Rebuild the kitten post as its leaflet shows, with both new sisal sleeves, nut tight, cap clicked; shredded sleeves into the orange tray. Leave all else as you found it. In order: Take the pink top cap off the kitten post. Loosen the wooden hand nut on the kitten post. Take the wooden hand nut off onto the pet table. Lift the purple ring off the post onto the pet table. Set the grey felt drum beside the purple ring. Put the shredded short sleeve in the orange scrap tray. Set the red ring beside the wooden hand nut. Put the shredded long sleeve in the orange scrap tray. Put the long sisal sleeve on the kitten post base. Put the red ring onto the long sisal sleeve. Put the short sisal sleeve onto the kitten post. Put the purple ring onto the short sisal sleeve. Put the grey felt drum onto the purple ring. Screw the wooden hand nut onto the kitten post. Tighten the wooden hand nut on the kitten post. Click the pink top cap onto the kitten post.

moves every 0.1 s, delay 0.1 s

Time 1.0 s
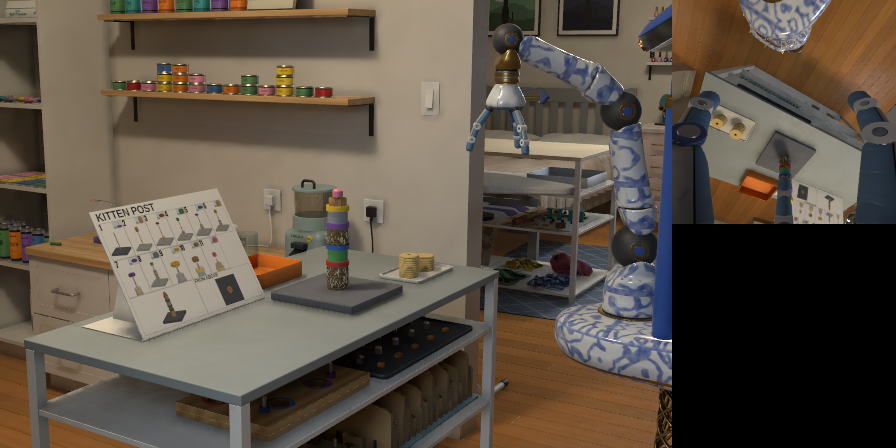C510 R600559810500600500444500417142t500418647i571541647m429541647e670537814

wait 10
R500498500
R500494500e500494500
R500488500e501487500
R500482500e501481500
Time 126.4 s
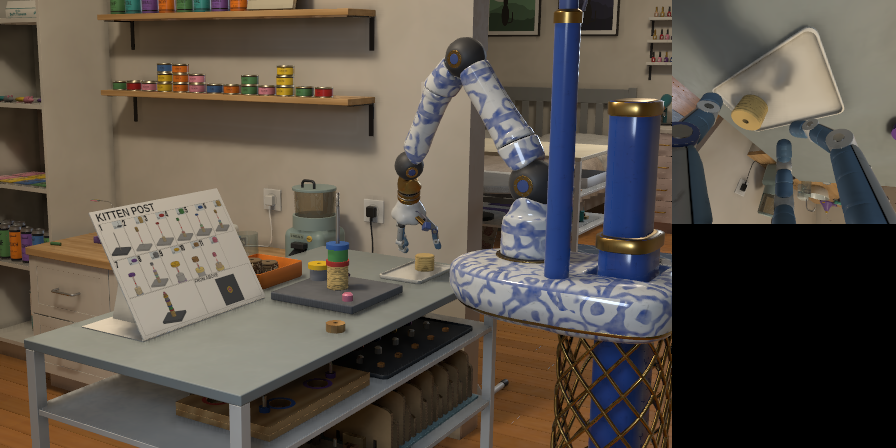C510 R549632870505591541400501509057t500421646i513508647m487507647e575507809

R505504526503508501500
R502501513
R500500504501501500500
R500499500
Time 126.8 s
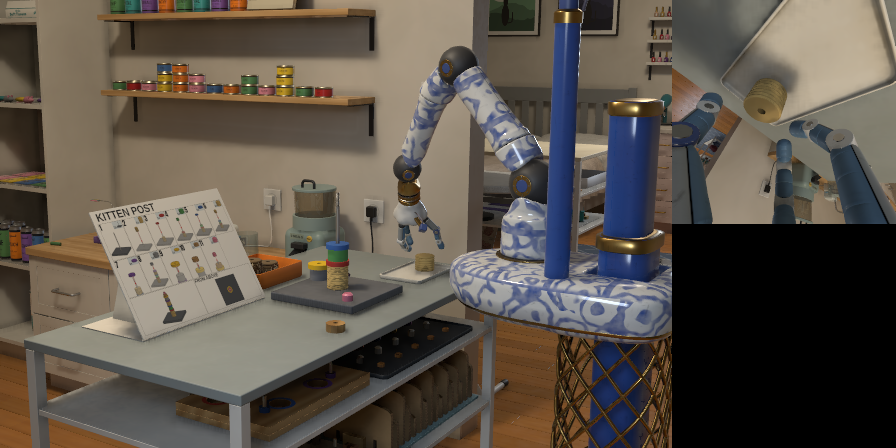C510 R552634882510589544402500522057t500421646i513508647m487507647e572511815

hold
hold
hold
R499506502
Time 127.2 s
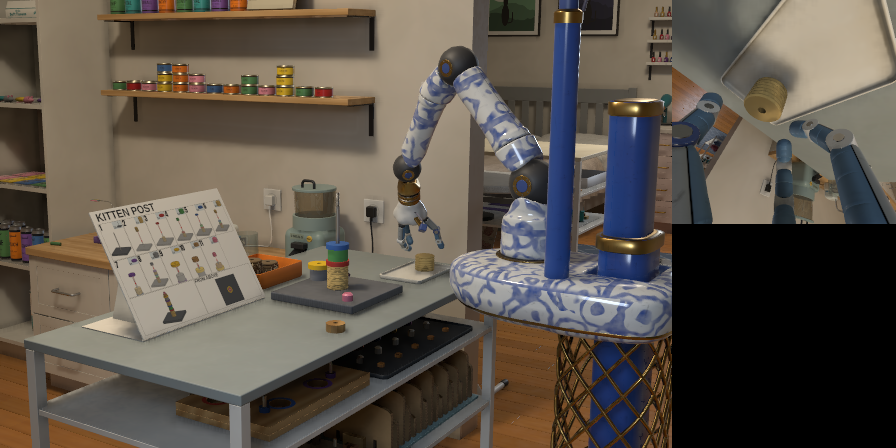C510 R552633882510589544403500522057t500421646i513508647m487507647e572511814

R499513504
R500518506
R501519507
R502518507
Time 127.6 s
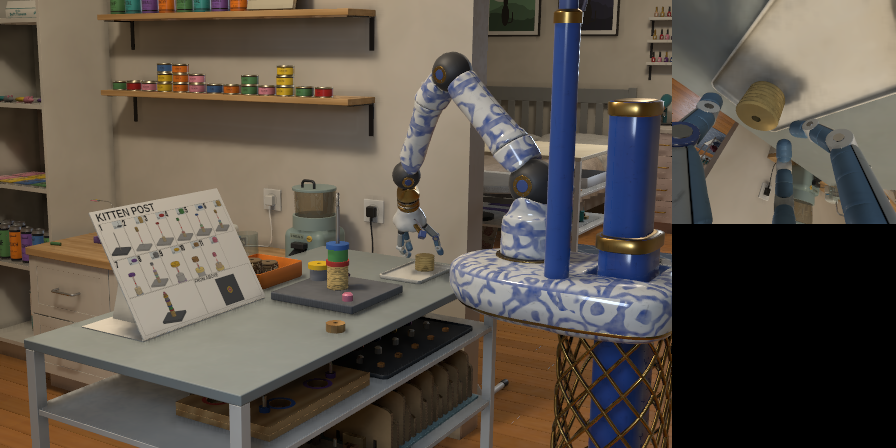C510 R552640884510589544403500522057t500421646i513508647m487507647e567516817

R503517506
R505512504
R507506502
R505503500
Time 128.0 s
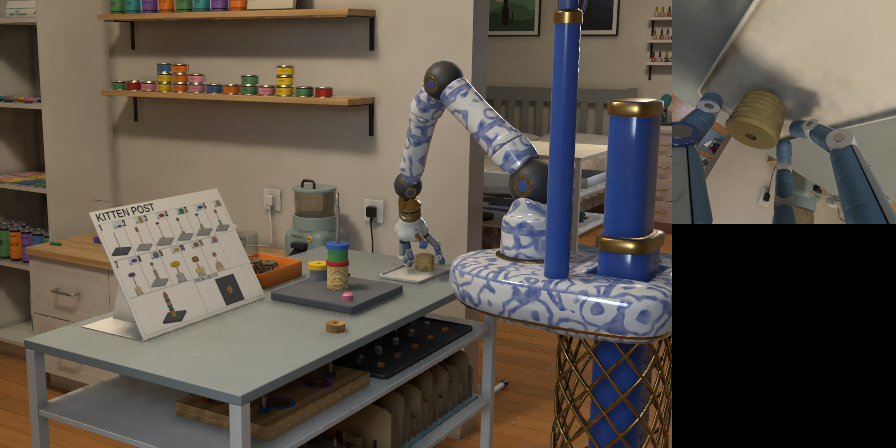C510 R554646886510589544403500522057t500421646i513508647m487507647e564520819

hold
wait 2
Rt500503500i498499500m502499500
Rt500507502
hold
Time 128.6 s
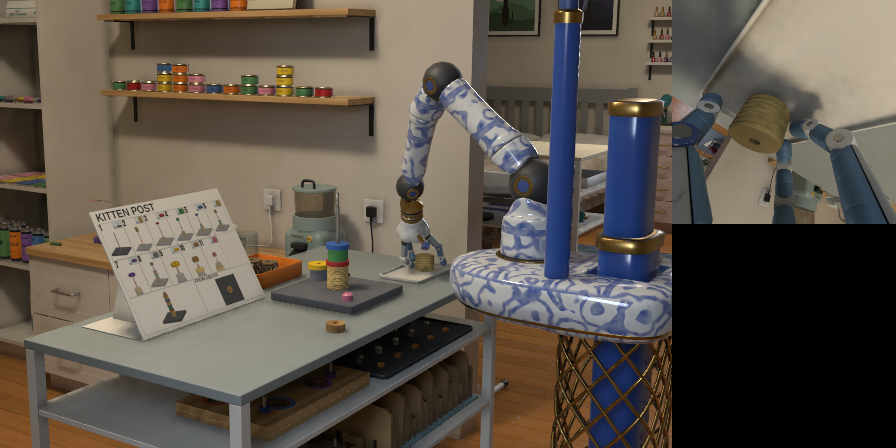C510 R555646886510589544403500522056t500422646i513508647m487507647e563520819

Rt500507502i498499500m502499500
Rt500507501
Rt500507501
Rt500507501i498499500m502499500
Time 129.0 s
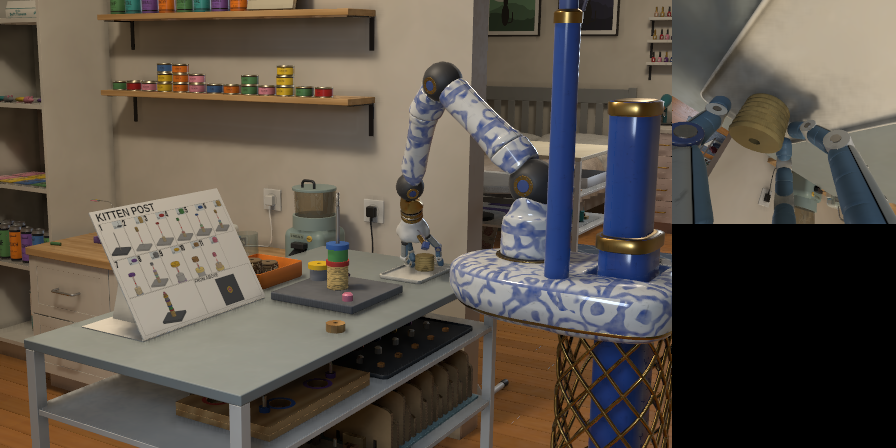C510 R555646886510589544403500522046t500432648i511506647m490506647e563520819

Rt500507501
Rt500507501
Rt500507501i499499500
Rt500507501
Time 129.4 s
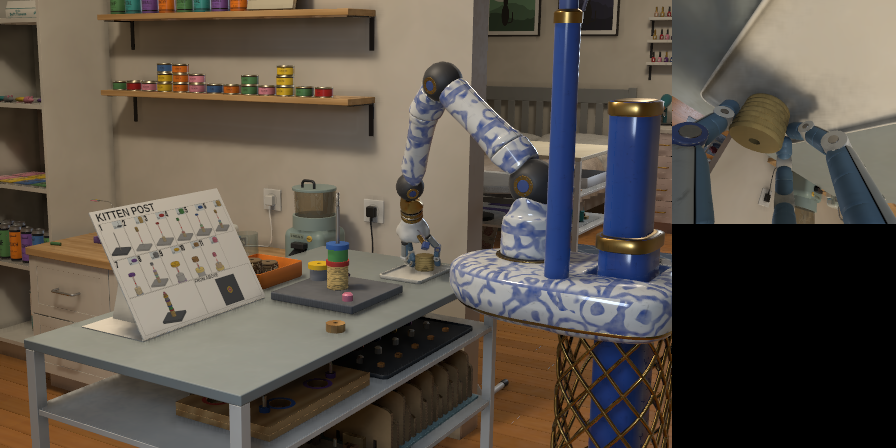C510 R555646886510589544403500522039t500439649i509506647m491505647e563520819

Rt500507500m501499499
Rt500507500i499498500m501498499
Rt500507500i498497499m501496498
Rt500507500i499496499m502495498
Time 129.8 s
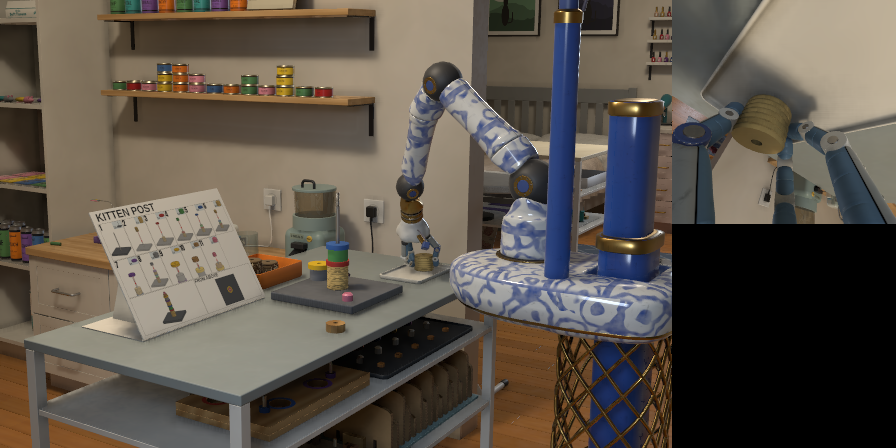C510 R555646886510589544403500522036t500444650i509506647m491507647e563520819

Rt500507500
Ri498495498
hold
R500499500
R500493500
R500486500
R500475498e523482499
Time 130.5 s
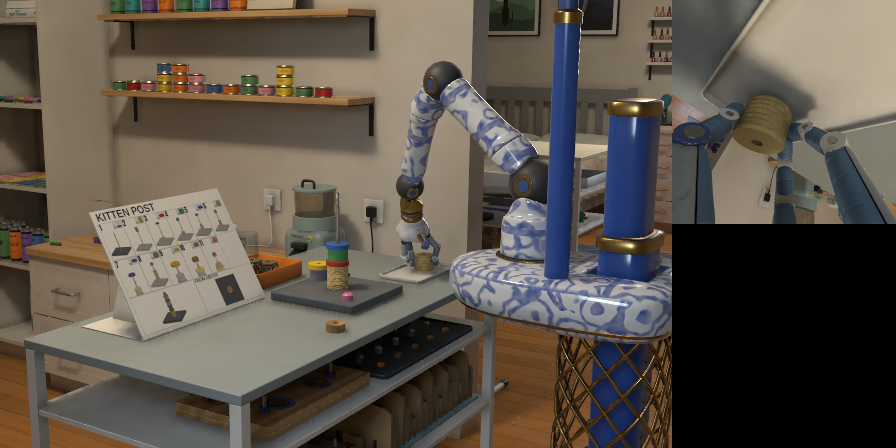C510 R554644886510589544403500522035t500444650i509506647m491506647e566518819

R498466496500498500500
R493462489500492500500
R487462482500487500500
R484467477500485500500
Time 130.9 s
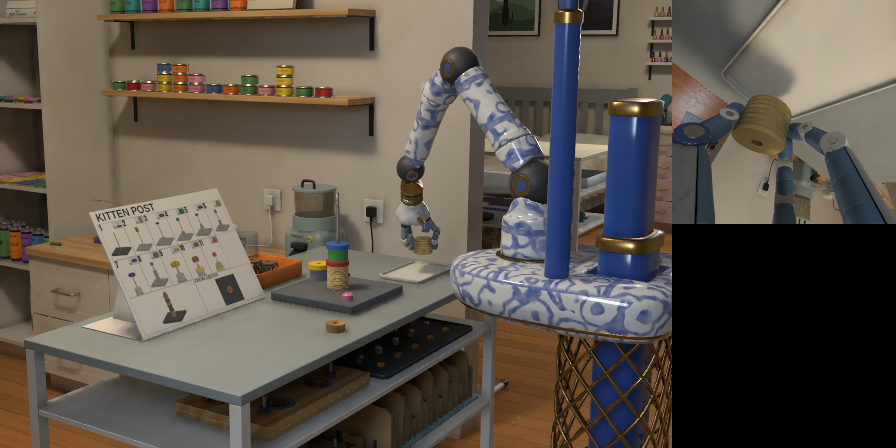C510 R553632883508589545401500517035t500444650i509506647m491506647e575510815

R482473474500483500500
R481477473499482499500
R481477473499482499500
R481477474500482500500
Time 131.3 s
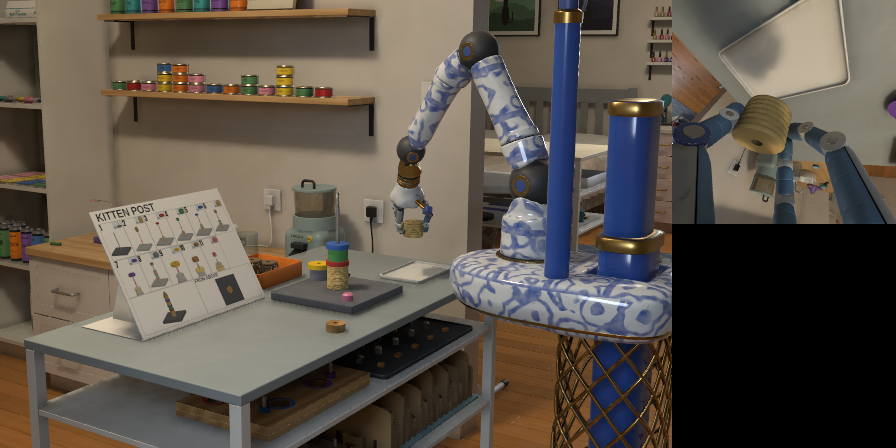C510 R544618871495589545401500489035t500444650i509506647m491506647e586500804

R481477473500482500500
R481476473499482500500
R481477473499482500500
R481477473499482500500
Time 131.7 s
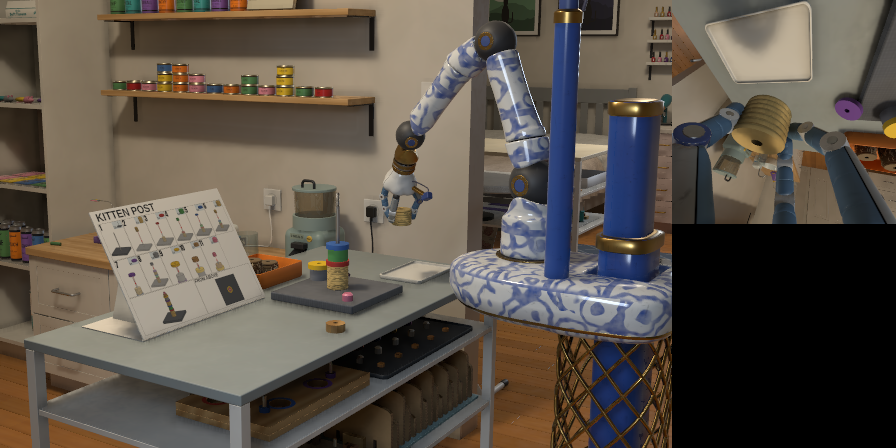C510 R535608859483589542407500463035t500444650i509506647m491506647e594496796

R481477474499482500500
R481477474499482500500
R481477474499481500500
R480477473499481500500
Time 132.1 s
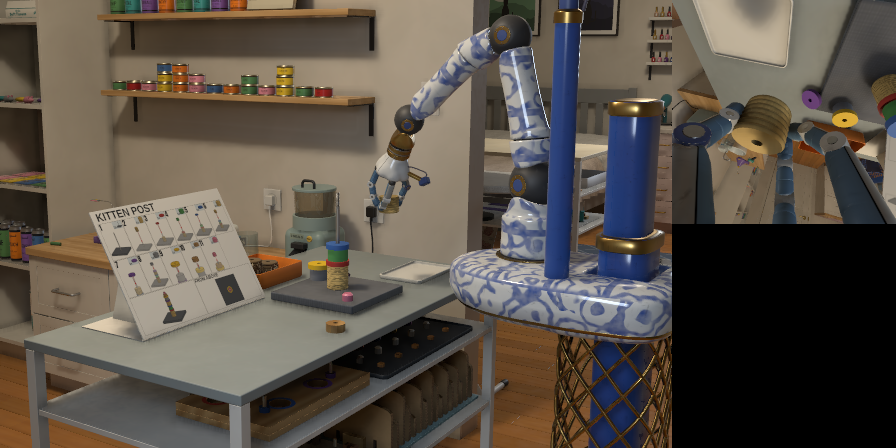C510 R527598848473589536421501439035t500444650i509506647m491506647e600493789

R480476473499482500500
R480476474499482500500
R480477474499482500500
R480477474499482500500
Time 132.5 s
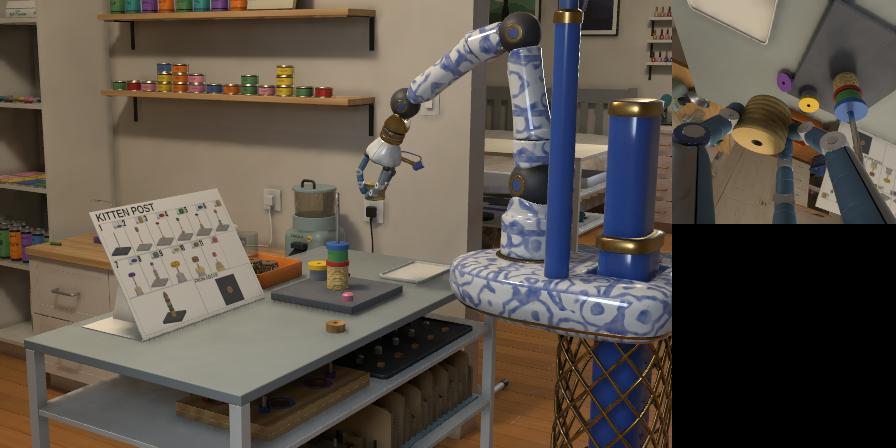C510 R518587836465589527440501420035t500444650i509506647m491506647e603492783

R480477474499482500500
R478478472499483500500
R477482469499486501500
R476491468500491501500
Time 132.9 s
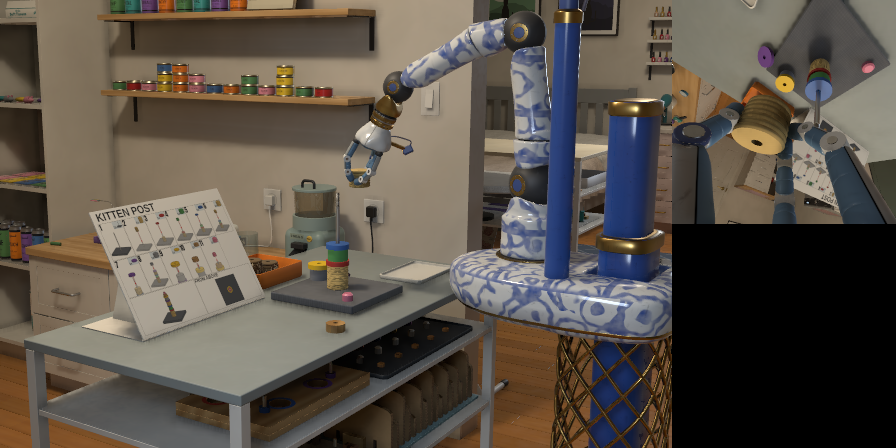C510 R509578823459590517462500407035t500444650i509506647m491506647e604492781

R477498469500495500500
R481501475
R487501482
R493500490
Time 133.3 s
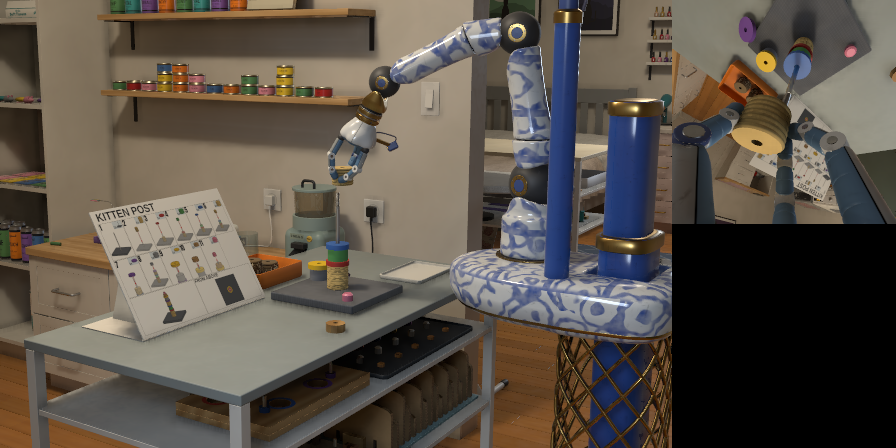C510 R500577811458590514468501405035t500444650i509506647m491506647e600493783

hold
hold
hold
hold
hold
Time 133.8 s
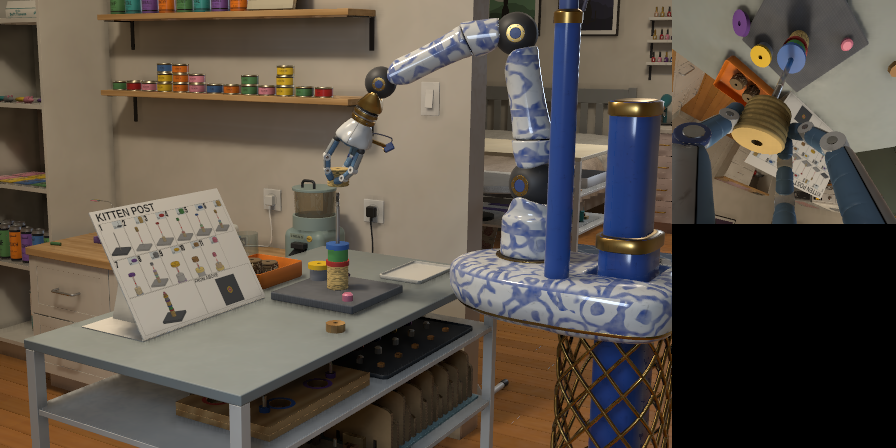C510 R499577809458590514468500405035t500444650i509506647m491506647e600493783

R500502501499500501500
R500504501
R500505501
R499505501499500500500
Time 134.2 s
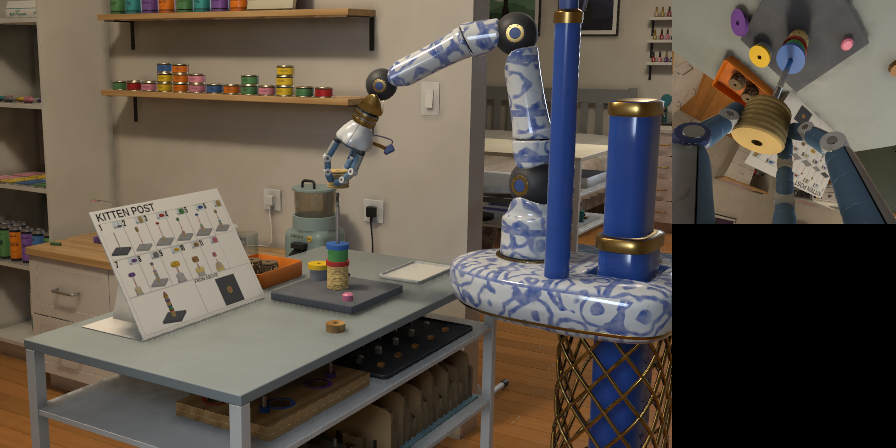C510 R499578810457589513468499405035t500444650i509506647m491506647e600493784

R499505501
R500505501499500501500
R500505500
R500505500
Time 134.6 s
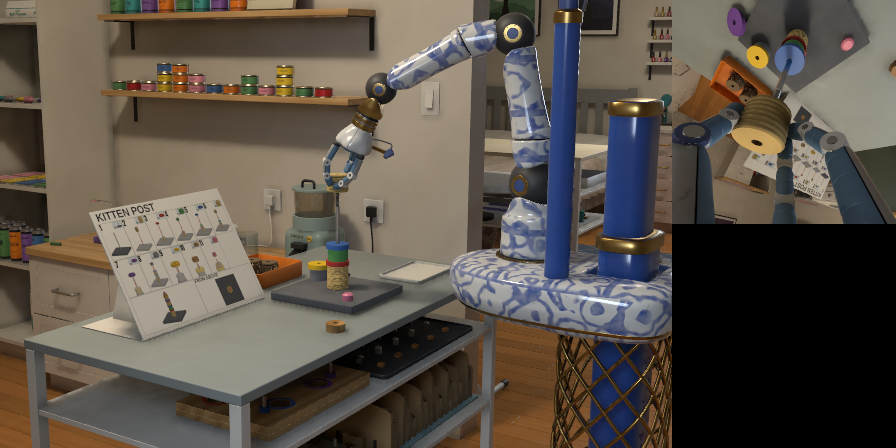C510 R499581810456589512468497405035t500444650i509506647m491506647e599493785

R500506500
R500506500
R500505500
R500505500
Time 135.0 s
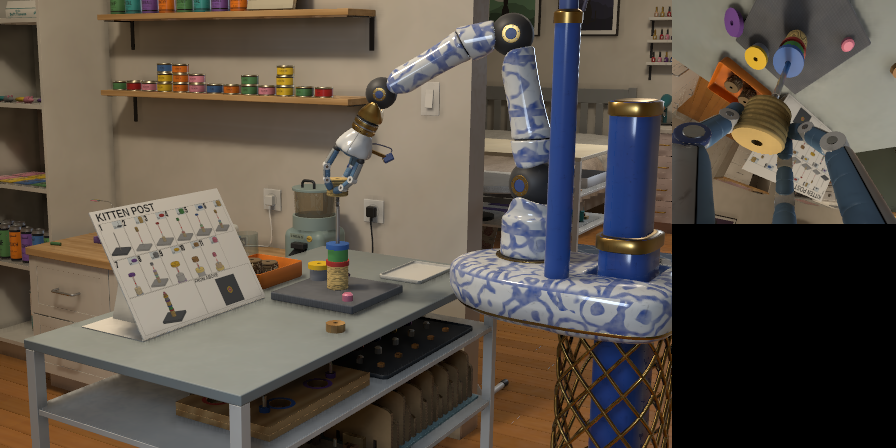C510 R499583810457589512468497405035t500444650i509506647m491506647e598493786

R501505500
R501505500
R500505500
R500505500
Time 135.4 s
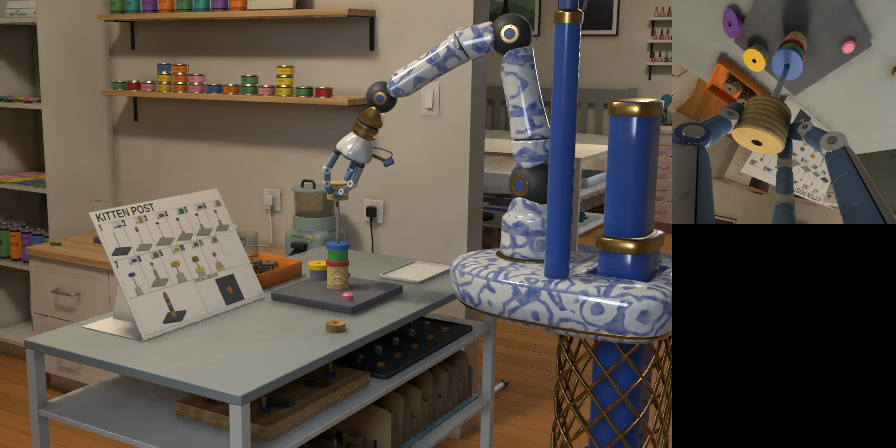C510 R499586810457589512468497405035t500444650i509506647m491506647e597493786

R500505500
R500505500
R500505500
R500505500
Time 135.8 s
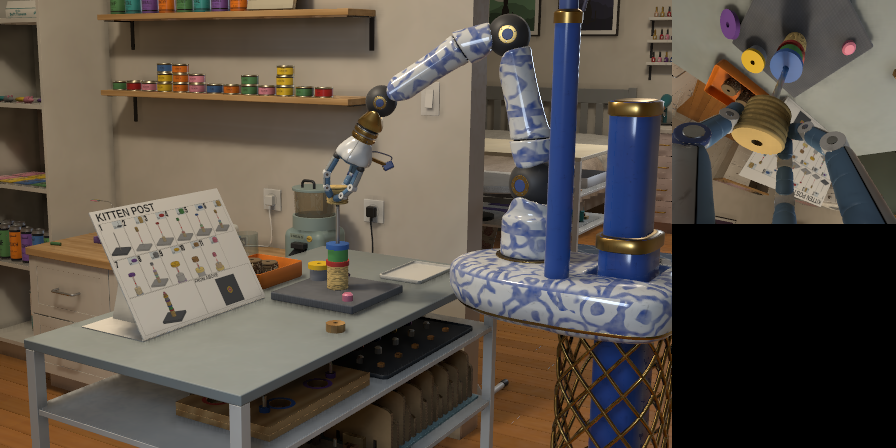C510 R499588810457589512468497405035t500444650i509506647m491506647e596494787

R500504500
R500504500
R501503500
R501503500
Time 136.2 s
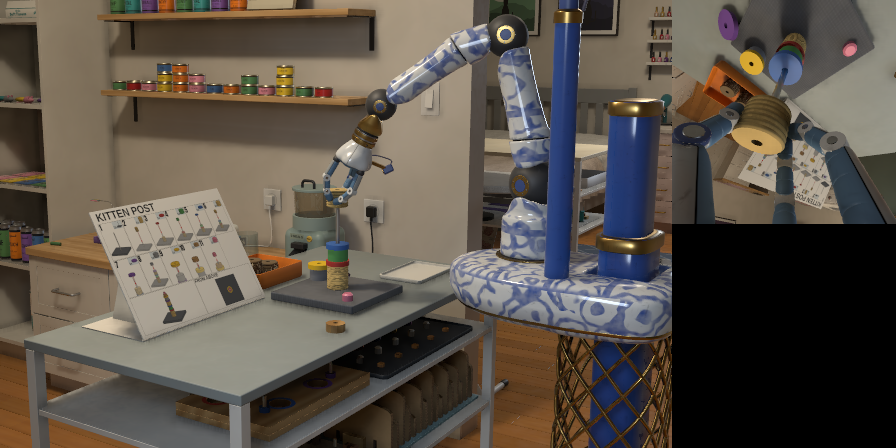C510 R499590810457589512468497405035t500444650i509506647m491506647e596494788

hold
hold
hold
R500510500
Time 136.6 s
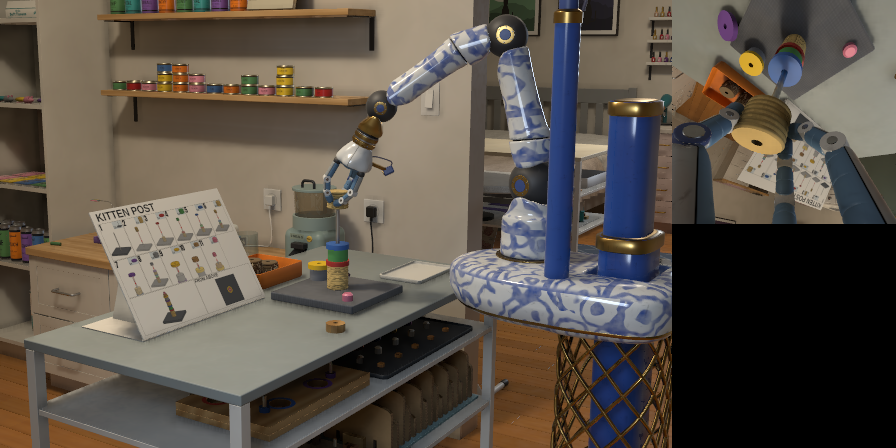C510 R499590810457589512468497405035t500444650i509506647m491506647e596494788

R500521500
R500530500
R500534500500500501500
R500533500
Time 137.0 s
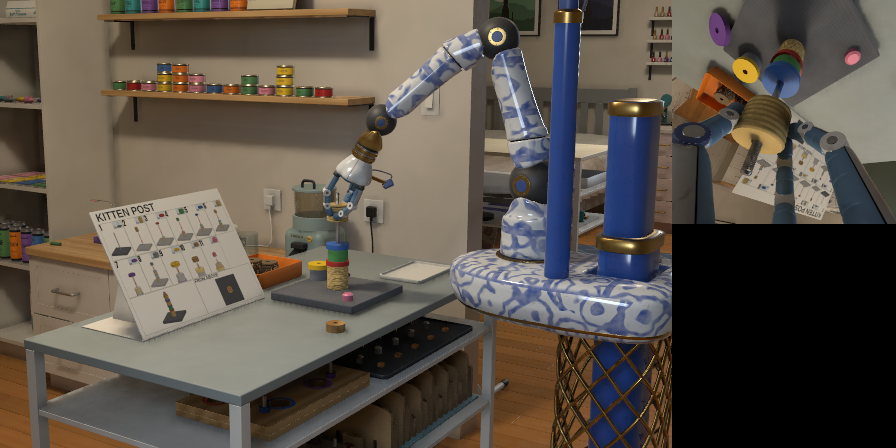C510 R499602810456589512468497405035t500444650i509506647m491506647e589496792

R501529500
R501521500
R500514500
R500506500
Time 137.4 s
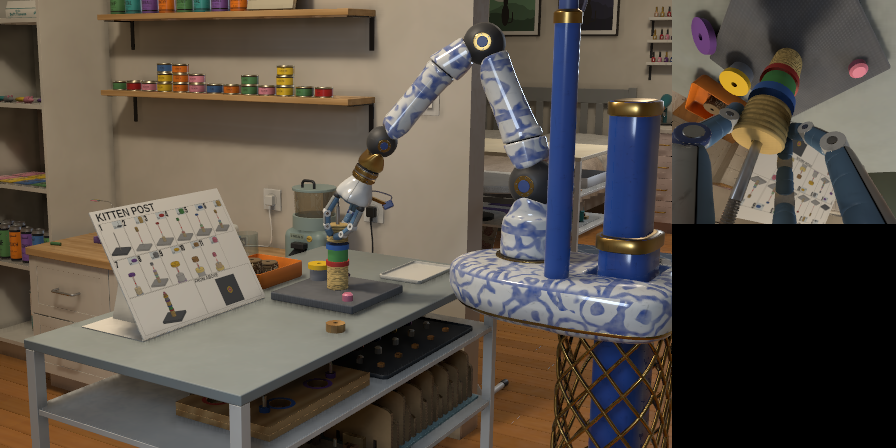C510 R499612810456589512468497405035t500444650i509506647m491506647e584498794

hold
hold
Rt500494499i502501500m498501500
hold
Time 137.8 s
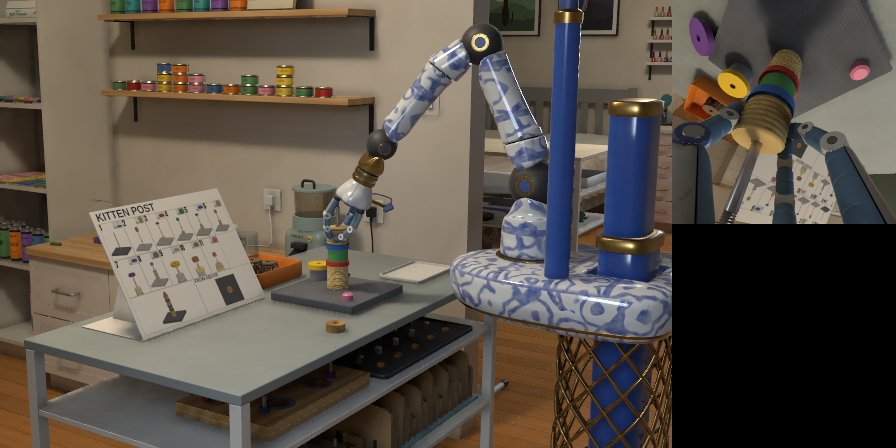C510 R499613810456589512468497405036t500443650i509506647m491506647e583498793

hold
Rt500494499i502501500m498501500
Rt500494499i502501500m498501500
hold
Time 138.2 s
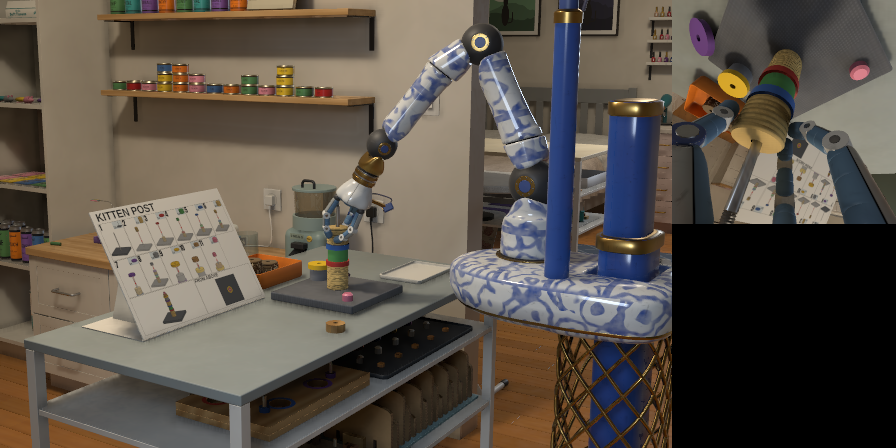C510 R499613810456589512468497405045t500435648i511507647m489508647e583498793

Rt500495499i502500500m498500500
Rt500495499
hold
Rt500497499
